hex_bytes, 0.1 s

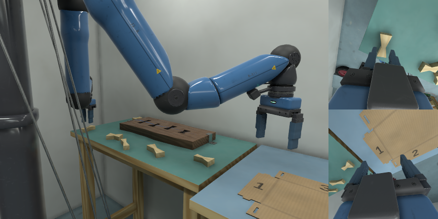R 322 193 595, 0 100 0, 43 0 -90, 94. L -432 292 1189, 0 100 0, 93 0 -36, 37. Base. Camera 352, 0 18 98, 100 -1 0

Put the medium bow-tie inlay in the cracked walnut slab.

80080080080080080000080980584880080080099E800800800
